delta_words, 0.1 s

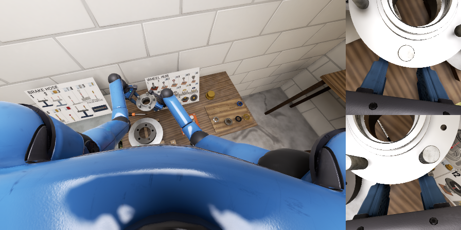R -122 774 405, -39 91 12, 32 1 95, 45. L -272 771 455, 39 91 -13, -32 0 -95, 45. Base. Camera 917, 0 92 40, 100 0 0

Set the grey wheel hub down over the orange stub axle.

R right 28 up 18 near 9 tipaway 1 tipleft 1 close 1 L right 40 up 14 near 14 tipright 1 close 1 B500500500
